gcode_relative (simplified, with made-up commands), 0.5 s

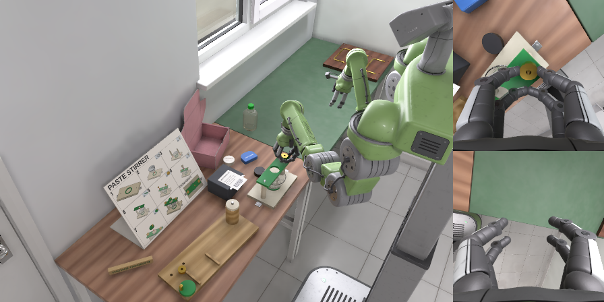R 386 -501 269, 24 -24 -94, 27 -91 30, 66, tips 19 -41 147, 18 41 147, -18 41 147, -18 -41 146. L 449 -156 126, 0 0 -100, -74 -67 0, 21, tips 20 18 145, 18 -19 145, -18 -5 140, -18 5 140. Base. Camera -28 1017 1275, 41 -62 -67, -83 -56 0

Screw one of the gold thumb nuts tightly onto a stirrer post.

T1 G91 G1 X0.0 Y0.0 Z0.0 A0.0 B0.0 C0.0 S66.1
T2 G91 G1 X1.2 Y1.4 Z0.1 A0.2 B0.2 C-6.0 S5.6
